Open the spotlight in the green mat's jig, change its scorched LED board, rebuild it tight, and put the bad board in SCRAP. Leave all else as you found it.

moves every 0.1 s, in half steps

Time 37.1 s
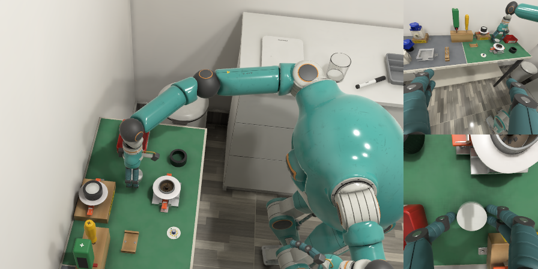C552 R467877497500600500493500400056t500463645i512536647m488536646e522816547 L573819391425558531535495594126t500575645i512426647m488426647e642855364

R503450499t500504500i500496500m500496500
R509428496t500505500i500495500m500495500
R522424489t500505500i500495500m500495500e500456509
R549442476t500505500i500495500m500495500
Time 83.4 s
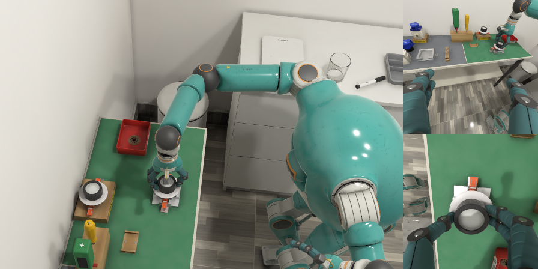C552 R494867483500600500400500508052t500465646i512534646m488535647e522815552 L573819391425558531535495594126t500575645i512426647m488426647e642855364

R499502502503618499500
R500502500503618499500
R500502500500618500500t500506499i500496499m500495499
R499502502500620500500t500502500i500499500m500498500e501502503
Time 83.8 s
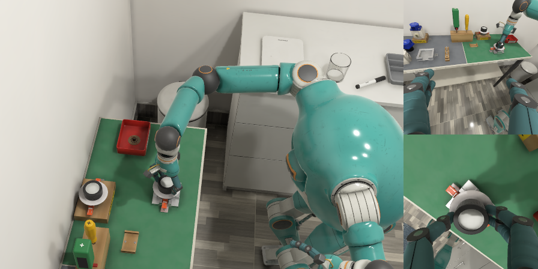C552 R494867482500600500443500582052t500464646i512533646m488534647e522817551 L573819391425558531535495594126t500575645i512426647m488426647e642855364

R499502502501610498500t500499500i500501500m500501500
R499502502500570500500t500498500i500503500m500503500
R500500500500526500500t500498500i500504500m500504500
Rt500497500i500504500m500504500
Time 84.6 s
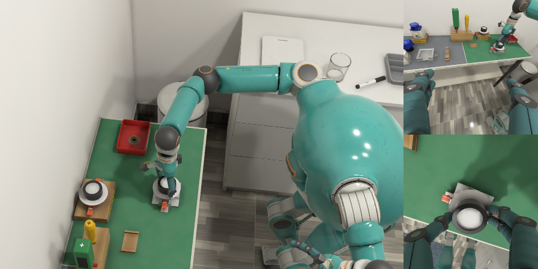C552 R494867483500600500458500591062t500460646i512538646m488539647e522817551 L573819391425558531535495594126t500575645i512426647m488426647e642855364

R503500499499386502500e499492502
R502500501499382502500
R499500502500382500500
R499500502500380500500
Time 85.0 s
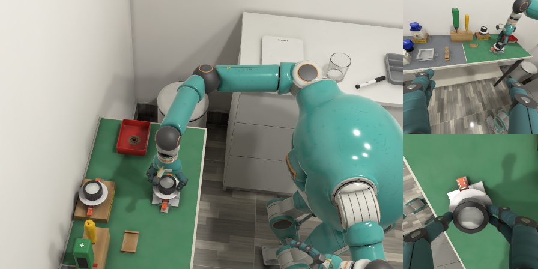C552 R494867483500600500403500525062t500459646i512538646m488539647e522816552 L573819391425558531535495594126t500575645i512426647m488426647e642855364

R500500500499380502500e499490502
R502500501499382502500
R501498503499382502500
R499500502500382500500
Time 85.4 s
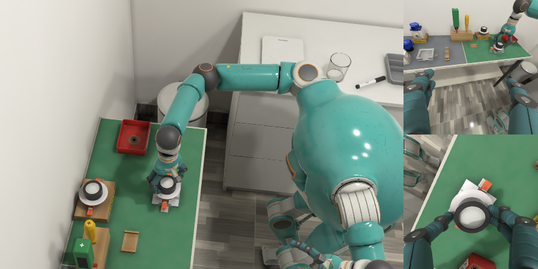C552 R494867483500600500419500441062t500459646i512538646m488539647e522815552 L573819391425558531535495594126t500575645i512426647m488426647e642855364

R497500501500380500500
R500500500500382500500e500492500
R500500500499382502500
R498500499499382502500
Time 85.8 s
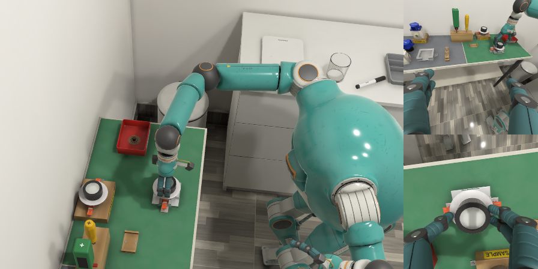C552 R494867483500600500495500400062t500459646i512539646m488539647e522814552 L573819391425558531535495594126t500575645i512426647m488426647e642855364

R497500501499382502500
R498500499499382502500e500494500
R500500500499380502500
R500500500502380501500
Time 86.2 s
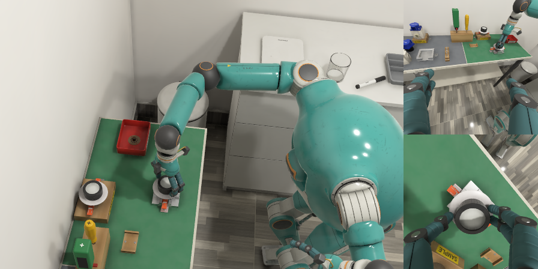C552 R494867483500600500574500433062t500459646i512539646m488539647e522813552 L573819391425558531535495594126t500575645i512426647m488426647e642855364

R498500499502382501500
R499500497499382502500e499492497
R501500498499380502500
R500500500499380502500t500504500i500496501m500496500
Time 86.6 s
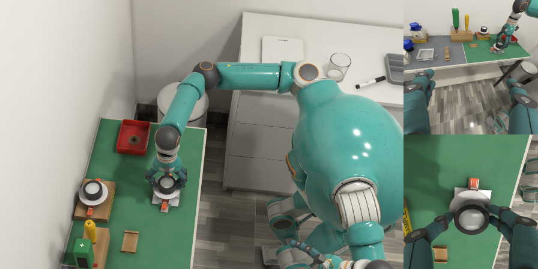C552 R493867483500600500599500515062t500460646i512539646m488539647e522812552 L573819391425558531535495594126t500575645i512426647m488426647e642855365

R501500498500382500500t500512500i500489501m500489500
R501500498500390500500t500510498i500493499m500492499
R501500498500430500500t500523494i500483496m500483496
R500500500500474500500t500536486i500474492m500472492
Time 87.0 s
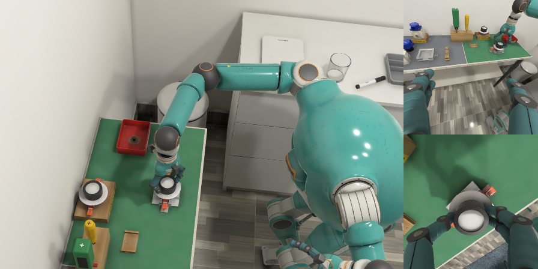C552 R493867483500600500570500571051t500465645i512533646m488534647e522813551 L573819391425558531535495594126t500575645i512426647m488426647e642855365

Rt500539484i500471491m500470490
Rt500540483i500469490m500467489
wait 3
R502498501
hold
hold
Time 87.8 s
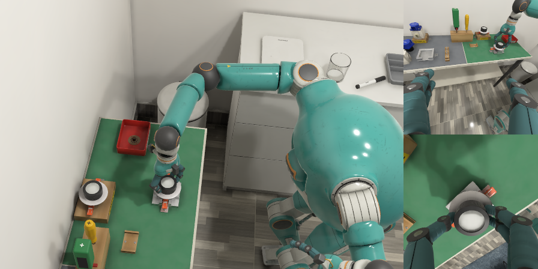C552 R493867483500600500570500571049t500467645i512532646m488534647e522813552 L573819391425558531535495594126t500575645i512426647m488426647e642855365

R500498500500548500500e499492502
R499498502500596500500
R499498502500612500500
R499498502501614498500
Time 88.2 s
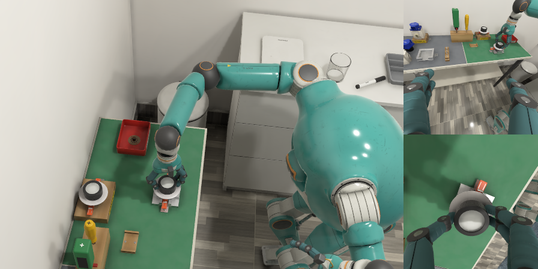C552 R493867483500600500597500524049t500467645i512532646m488534647e522813552 L573819391425558531535495594126t500575645i512426647m488426647e642855364

R500500500501616498500e502500501
R500500500500614500500
R499500502500616500500
R498502504500616500500
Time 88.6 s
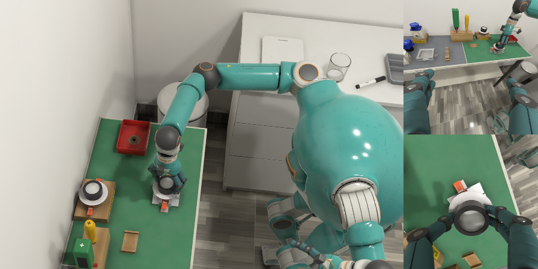C552 R494867483500600500581500442049t500467645i512532646m488534647e522814552 L573819391425558531535495594126t500575645i512426647m488426647e642855364

R499502502501616498500e499498502
R498502504501614498500
R498502504502616501500
R498502504502618501500
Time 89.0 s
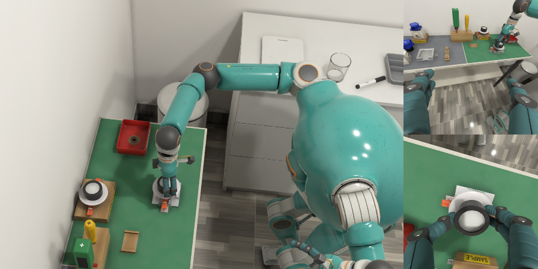C552 R494867483500600499509499400049t500467645i512532646m488534647e522814552 L573819391425558531535495594126t500575645i512426647m488426647e642855364

R498502504501618498500
R498502504501614498500e500498500
R497504505503604499500
R499504506503590499500
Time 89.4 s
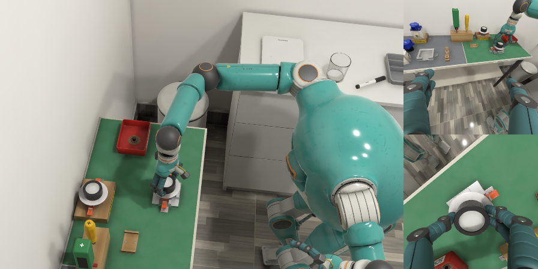C552 R494867483500600499433499426049t500467645i512532646m488534647e522814552 L573819391425558531535495594126t500575645i512426647m488426647e642855364

R499504506501578498500
R500504504501568498500
R500504504503560499500
R500504504503554499500
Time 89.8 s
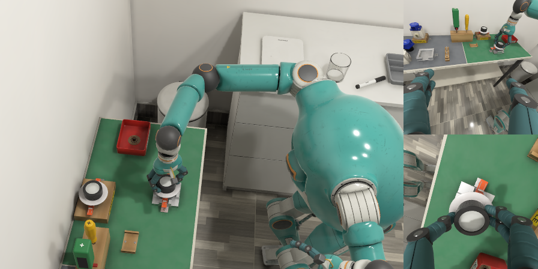C552 R494867483500600499405499470049t500467645i512532646m488534647e522815552 L573819391425558531535495594126t500575645i512426647m488426647e642855364

R500504504501546498500
R499504506501540498500
R499504506503538499500e500496500
R500504504503538499500
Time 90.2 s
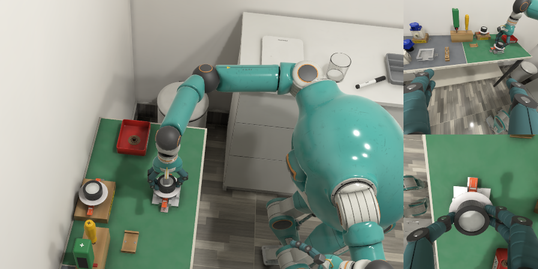C552 R494867482500600499400500501049t500467645i512532646m488534647e522815552 L573819391425558531535495594126t500575645i512426647m488426647e642855364

R500504504503538499500
R502504505501538498500
R502504505501538498500
R500504504503538499500
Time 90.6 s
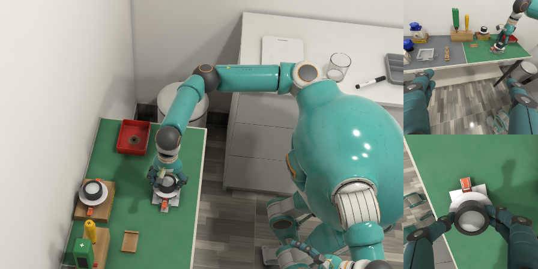C552 R494867482500600499404500529049t500467645i512532646m488534647e522816552 L573819391425558531535495594126t500575645i512426647m488426647e642855364

R500504504503538499500
R500504504501538498500
R502504505501538498500
R502504505501538498500
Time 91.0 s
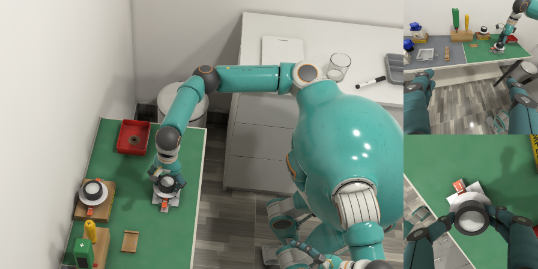C552 R494867482500600499415500553049t500467645i512532646m488534647e522816552 L573819391425558531535495594126t500575645i512426647m488426647e642855364

R502504505503530499500
R502504505503520499500
R500500500500496500500
hold
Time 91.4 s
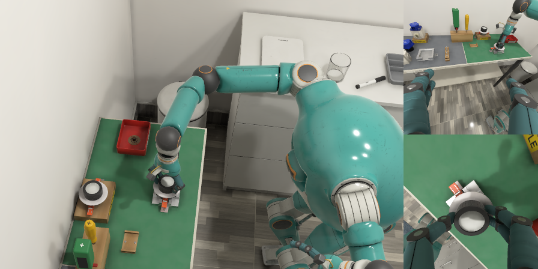C552 R494867482499600499421500561049t500467645i512532646m488534647e522817551 L573819391425558531535495594126t500575645i512426647m488426647e642855364

hold
hold
hold
R501500503500508500500
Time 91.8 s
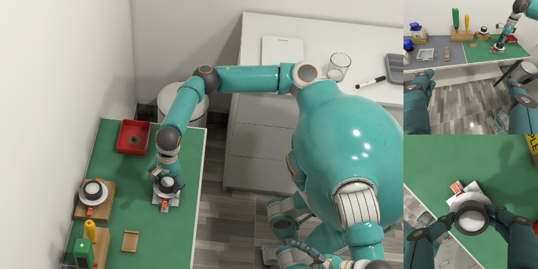C552 R494867482499600499421500561049t500467645i512532646m488534647e522817551 L573819391425558531535495594126t500575645i512426647m488426647e642855364

R501502503500516500500
hold
hold
hold
Rt500521495i500484497m500482496
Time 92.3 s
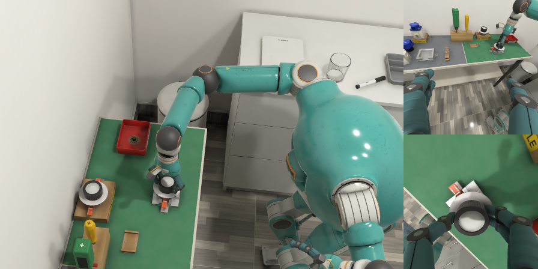C552 R494867482499600499424500564049t500467645i512532646m488534647e522817552 L573819391425558531535495594126t500575645i512426647m488426647e642855364

Rt500501500i500499500m500499500
Rt500499500i500501500m500501500
Rt500498500i500502500m500502500
Rt500497500i500503500m500503500
R500500500t500497500i500505500m500504500
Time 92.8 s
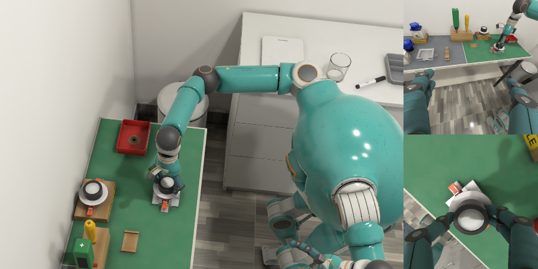C552 R494867482499600499425500566056t500462645i512535647m488537647e522817552 L573819391425558531535495594126t500575645i512426647m488426647e642855364

R500500500500502500500t500497500m500502500
hold
R500490500t500492500i500508500m500507500
R500472500t500491500i500509500m500509500
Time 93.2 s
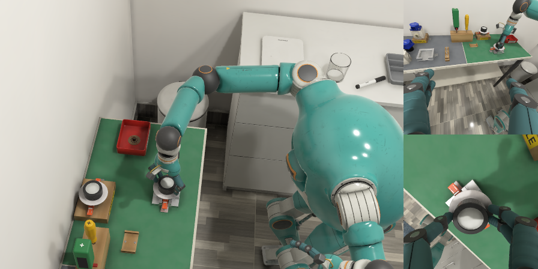C552 R494867483499600499425500566065t500458645i512540647m488540647e522817552 L573819391425558531535495594126t500575645i512426647m488426647e642855364

R504452502493500512500
R511438508480500533500
R525436518470500548500
R538440527467502553500
